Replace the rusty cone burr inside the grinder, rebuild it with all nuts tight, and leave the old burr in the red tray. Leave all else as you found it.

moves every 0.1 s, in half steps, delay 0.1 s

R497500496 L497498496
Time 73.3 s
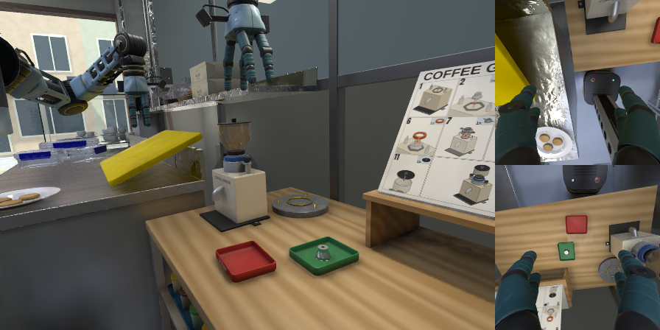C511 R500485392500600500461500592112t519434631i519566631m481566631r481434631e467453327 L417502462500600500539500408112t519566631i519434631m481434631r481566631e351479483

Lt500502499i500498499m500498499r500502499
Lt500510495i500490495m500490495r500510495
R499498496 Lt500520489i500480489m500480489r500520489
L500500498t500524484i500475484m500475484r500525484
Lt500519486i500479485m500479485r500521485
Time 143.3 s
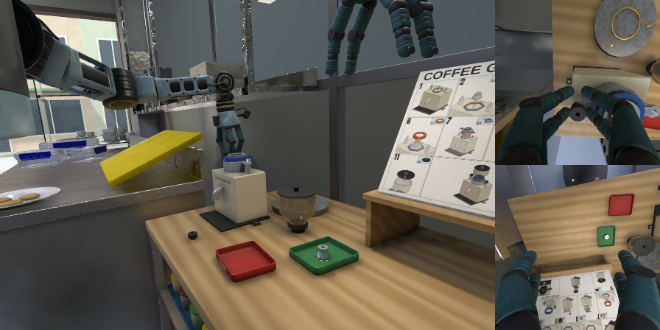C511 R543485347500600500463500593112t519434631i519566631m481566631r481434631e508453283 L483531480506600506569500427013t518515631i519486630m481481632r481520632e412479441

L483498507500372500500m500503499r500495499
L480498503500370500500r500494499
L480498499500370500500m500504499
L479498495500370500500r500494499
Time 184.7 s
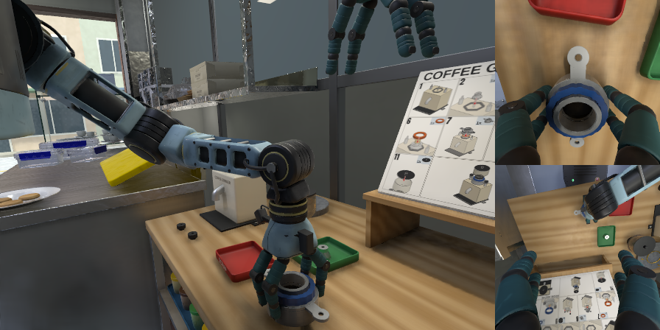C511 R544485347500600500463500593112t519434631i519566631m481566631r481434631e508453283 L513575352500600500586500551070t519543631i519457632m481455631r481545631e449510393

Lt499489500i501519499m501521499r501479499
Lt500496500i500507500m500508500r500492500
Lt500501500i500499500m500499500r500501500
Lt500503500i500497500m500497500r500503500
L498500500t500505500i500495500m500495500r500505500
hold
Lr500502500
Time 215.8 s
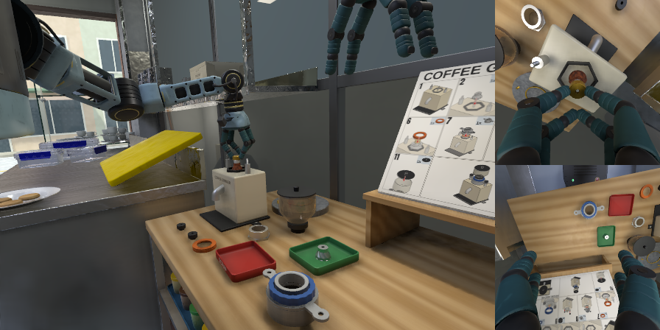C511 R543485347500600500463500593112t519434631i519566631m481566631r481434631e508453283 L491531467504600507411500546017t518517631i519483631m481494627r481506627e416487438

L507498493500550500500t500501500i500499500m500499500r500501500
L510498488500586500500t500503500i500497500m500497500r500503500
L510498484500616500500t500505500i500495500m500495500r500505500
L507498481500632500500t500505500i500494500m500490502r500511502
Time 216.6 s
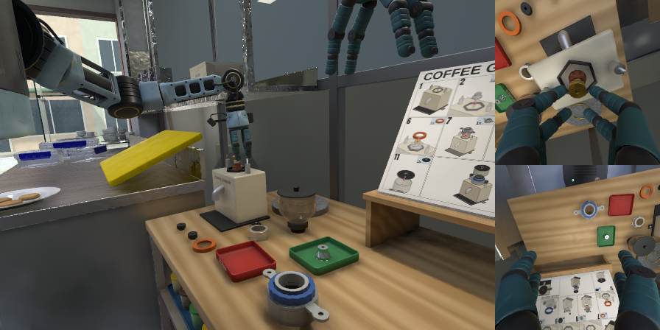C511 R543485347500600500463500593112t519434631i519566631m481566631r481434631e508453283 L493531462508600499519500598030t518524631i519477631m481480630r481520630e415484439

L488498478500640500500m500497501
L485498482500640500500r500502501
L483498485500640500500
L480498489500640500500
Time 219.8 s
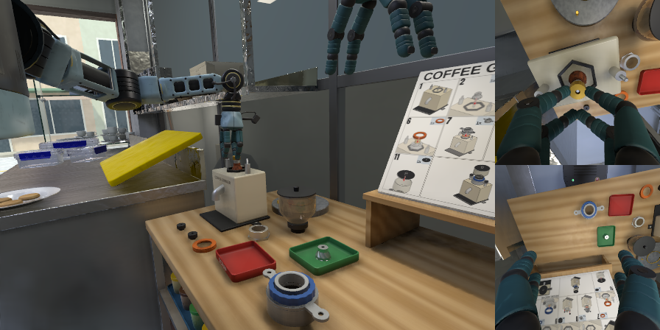C511 R543485347500600500463500593112t519434631i519566631m481566631r481434631e508453283 L485532460493600496555500417017t518517630i519483630m481494626r481505626e415480440

L514496484500362500500
L516496487500362500500
L519496491500362498500
L519496495502362498500
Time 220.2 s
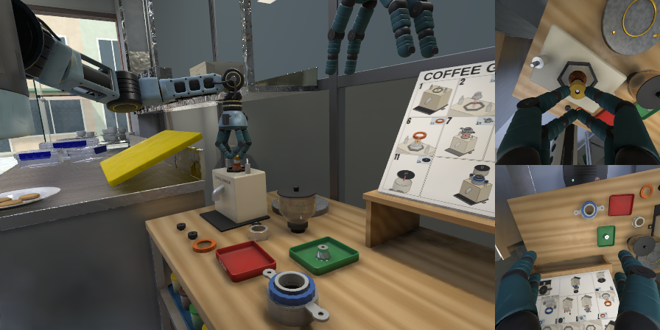C511 R543485347500600500463500593112t519434631i519566631m481566631r481434631e508453283 L488531458499600492599500485017t518516630i519483631m481494626r481505626e415482440

L520496499502362498500
L519496503500362500500
L517496507500362500500e509512494
L514496510500362500500e507514495
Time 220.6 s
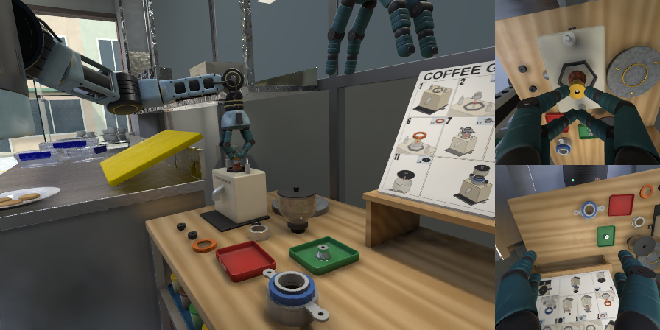C511 R543485347500600500463500593112t519434631i519566631m481566631r481434631e508453283 L491531459504600493583500555017t518516630i519483631m481494626r481505626e416483440

L510496513502362500500
L509496515502364500500t501486495i500525489
L505496517502364498500
L501496518500362498500
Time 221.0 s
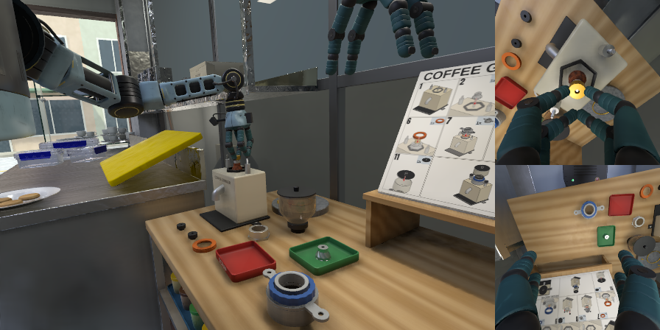C511 R543485347500600500463500593112t519434631i519566631m481566631r481434631e508453283 L493531462508600499515500599017t519516630i519483631m481494626r481505626e416485439

L495496517500362498500
L490498516500362500500
L488498514500362500500
L486498511500370500500
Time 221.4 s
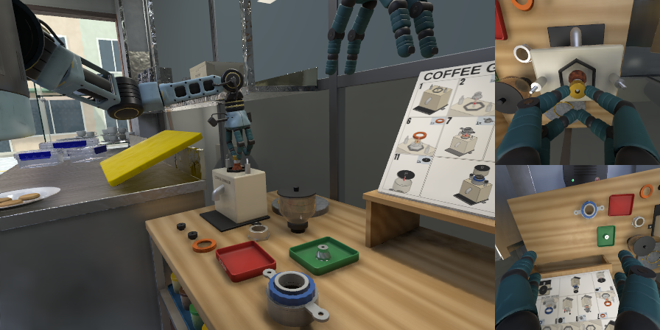C511 R544485347500600500463500593112t519434631i519566631m481566631r481434631e508453283 L492531466507600505437500577017t519516631i519483631m481494626r481505626e416486439

L489498506500410500500
L494498501500454500500
hold
hold
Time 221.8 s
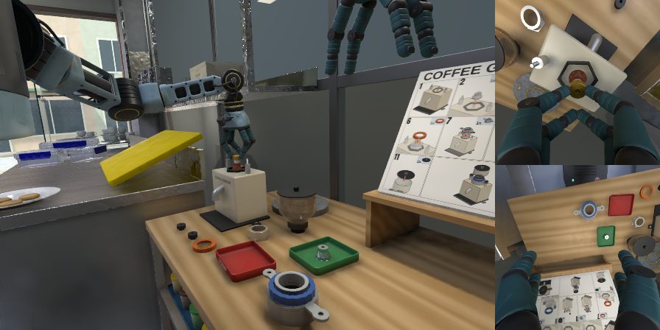C511 R543485347500600500463500593112t519434631i519566631m481566631r481434631e508454283 L491531467504600507411500546017t519517631i519483631m481494626r481505626e416486438

hold
L501498496500524500500t500489495i500518492m500508496r500492496
L505498493500550500500t500496499i500506498m500503499r500497499
L508498489500586500500t500501500i500499500m500499500r500501500
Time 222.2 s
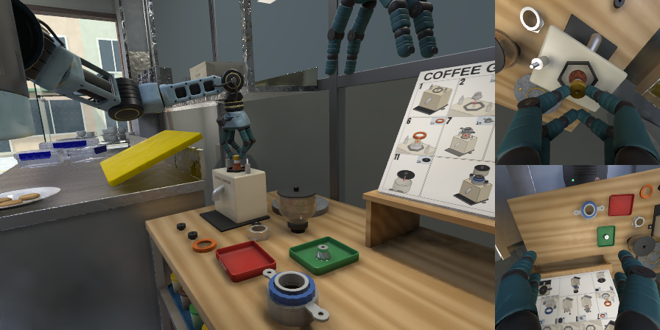C511 R543485347500600500463500593112t519434631i519566631m481566631r481434631e508454283 L491531467505600507418500557018t519517631i519483631m481494626r481506627e416486439

L510496484502614500500t500503500i500497500m500497500r500503500
L509498480502632500500t500505500i500495500m500495500r500505500
L505498479502638500500t500505500i500494500m500490502r500510502
L500498478500640500500m500489503r500512503
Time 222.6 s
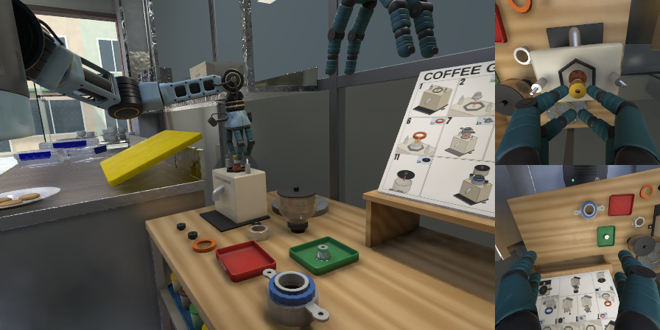C511 R543485347500600500463500593112t519434631i519566631m481566631r481434631e508454283 L493531464508600502477500597027t519522631i519478631m481489627r481511627e416485439

L496498476500640500500t499501500i500498500m500490503r500511503
L492498477500640500500m500492503r500508503
L488498478500640500500i500501500
L485496482500640500500
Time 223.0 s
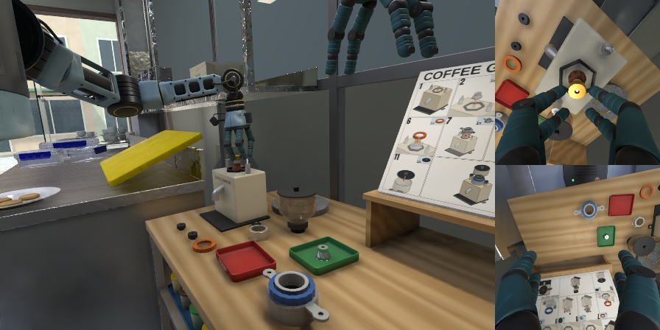C511 R543485347500600500463500593112t519434631i519566631m481566631r481434631e508453283 L492531460507600495558500581031t518523631i519476631m481479631r481521631e415484439

L481496485502640500500
L480498489502638500500r500501500
L478498491500638500500
L479498497500640500500
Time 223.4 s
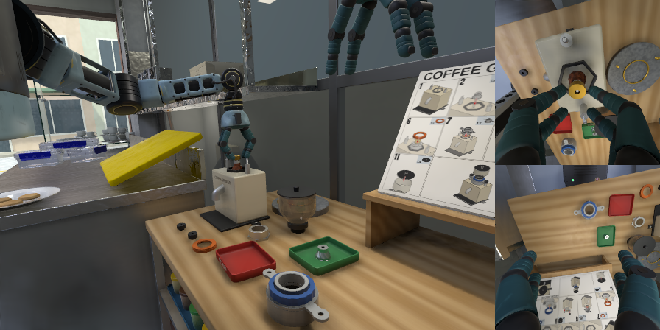C511 R543485347500600500463500593112t519434631i519566631m481566631r481434631e508453283 L489531458500600492600500500030t518523631i519477631m481478631r481523631e415483440

L478498502500640500500
L479498506500640500500
L481498509500640500500
L484498513502640502500
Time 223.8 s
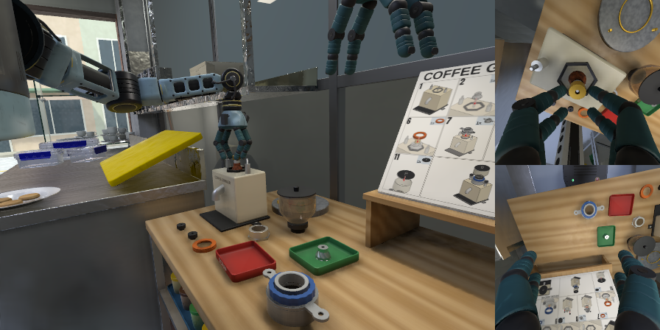C511 R543485347500600500463500593112t519434631i519566631m481566631r481434631e508453283 L486531460495600494573500432030t518523631i519477631m481478631r481523631e415481440

L488498514502640500500
L493498517500640500500
L497498519500638500500
L501498518500638502500
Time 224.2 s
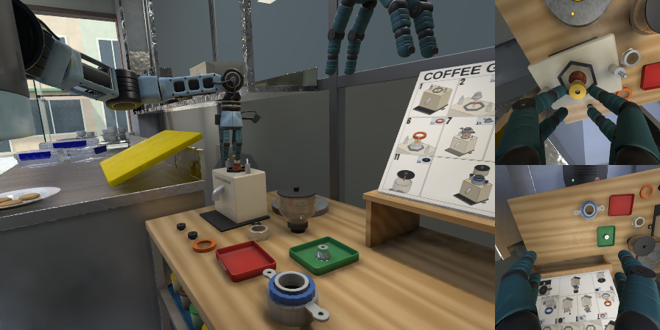C511 R543485347500600500463500593112t519434631i519566631m481566631r481434631e508453283 L484531464492600501487500401030t518523631i519477631m481478631r481523631e415480441

L505496515502632500500
L504498510502594500500
hold
L500498498500514500500
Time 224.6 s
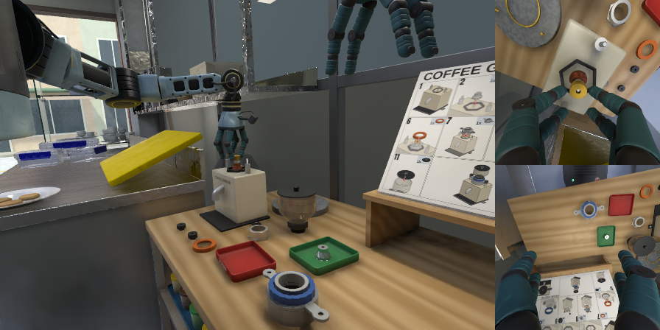C511 R543485347500600500463500593112t519434631i519566631m481566631r481434631e508453283 L485531466494600506440501420030t518523631i519477631m481478631r481523631e414479441

hold
hold
L497498496500498500500t500495500i500505500m500505500r500495500
L497498496500496500500
L497498496500490500500i500505500m500505500r500495500
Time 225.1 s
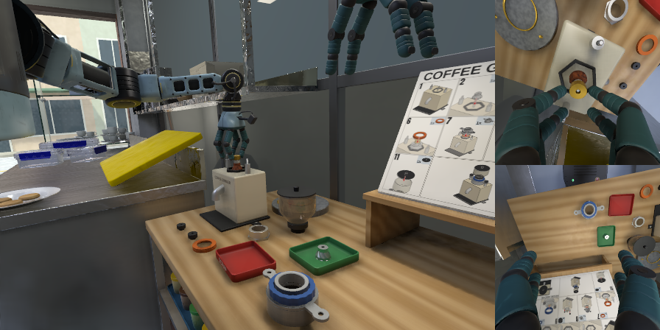C511 R543485347500600500463500593112t519434631i519566631m481566631r481434631e508453283 L485531466493600505440500420024t518520631i519480631m481480631r481520631e414479441

L497498496500484500500t500498500i500502500m500502500r500498500
L497498492500466500500t500496499i500507498m500506498r500494498
L494498489500446500500t500489496i500515494m500515494r500485494
L495498485500414500500t500484493i500523489m500522489r500478489
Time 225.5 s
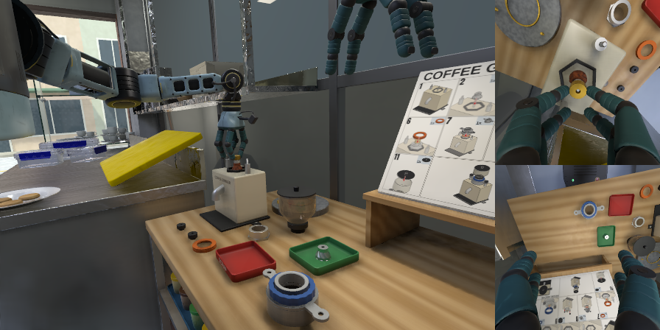C511 R543485347500600500463500593112t519434631i519566631m481566631r481434631e508453283 L484531465493600504456500410020t518518631i519482631m481487629r481514629e415479441

L495498481500386500500m500518491r500482491
L498496478500370500500t501484494i500524489m500512494r500488494
L502496477500364500500i500523490m500511495r500489495
L507496479500362500500
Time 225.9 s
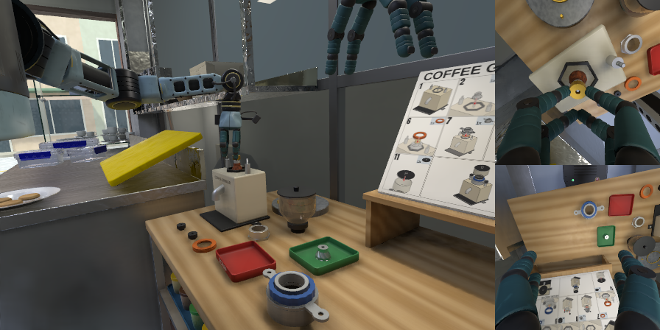C511 R543485347500600500463500593112t519434631i519566631m481566631r481434631e508454283 L484531462492600498526500404018t519517630i519483630m481495626r481506626e415480441

L511496480500362500500
L514496484500362500500
L516496487502362498500
L519496491502362498500
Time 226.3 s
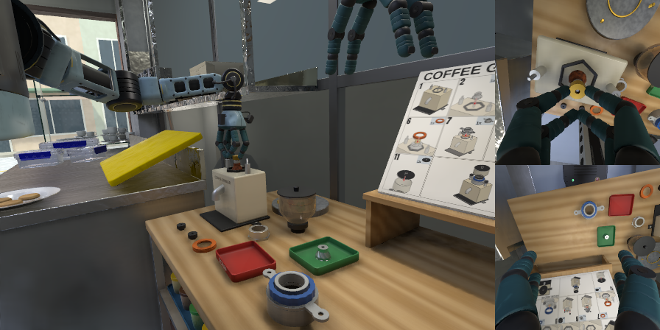C511 R543485347500600500463500593112t519434631i519566631m481566631r481434631e508453283 L487531459496600492589500455018t519517630i519483631m481495627r481506626e415481440

L519496495502362500500
L520496499500362500500
L519496503500362500500
L517496507500362498500
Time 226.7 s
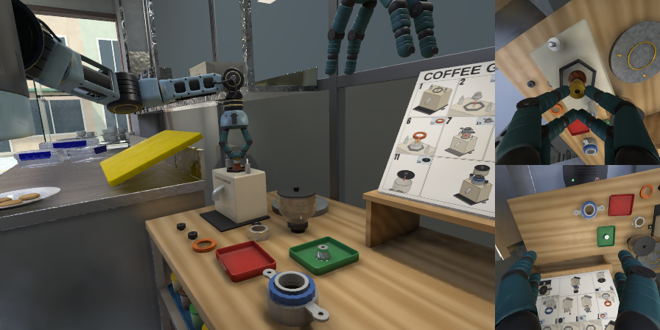C511 R543485347500600500463500593112t519434631i519566631m481566631r481434631e508453283 L490531458502600492593501536018t519516630i519482631m481495627r481506626e416483440

L514496512502362498500
L511496514502362500500
L509498515500364500500i501525489
L503498518500364500500e507514493
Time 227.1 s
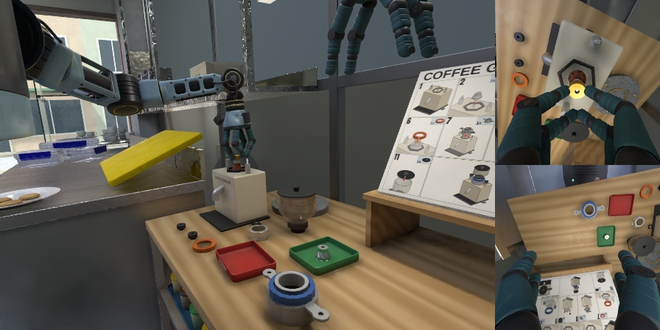C511 R544485347500600500463500593112t519434631i519566631m481566631r481434631e508453283 L493531461508600497535500594018t519516630i519482631m481495627r481506626e416484439

L499496518500364500500
L495496517502362500500
L492496515502362500500
L488496514502362500500
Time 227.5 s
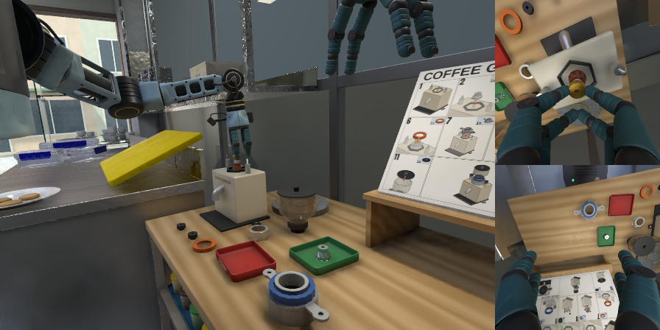C511 R544485347500600500463500593112t519434631i519566631m481566631r481434631e508453283 L493531465508600503464500593018t519516630i519483631m481495627r481506626e416486439

L486496511500370500500
L489498506500408500500
Li501525489
Li501524489
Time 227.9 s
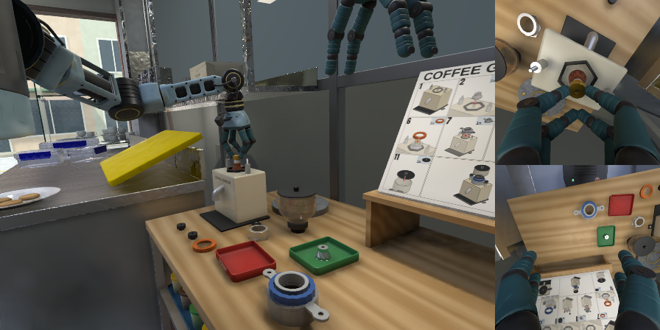C511 R543485347500600500463500593112t519434631i519566631m481566631r481434631e508453283 L491531467504600507412500547017t519517630i519483631m481495627r481506626e416487438

L497498496500498500500i501524489
Lt499487495i502522490m500509496r500491496
Lt499485495i502524489m500511495r500489495
L499496496500504500500t499491497i501516494m500506498r500494498
L501496496500524500500t500497499i500506498m500502499r500498499
